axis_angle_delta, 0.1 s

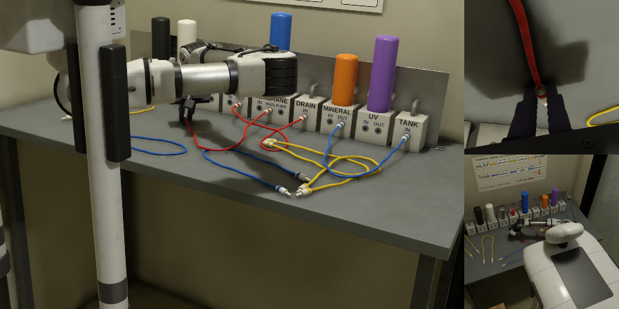R 759 146 16, 34 36 -87, -73 68 0, 13. Base. Camera -470 -717 479, 81 46 -36, 51 -86 4

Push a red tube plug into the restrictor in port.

gripper: 0.0
base: 0.0 0.0 0.0
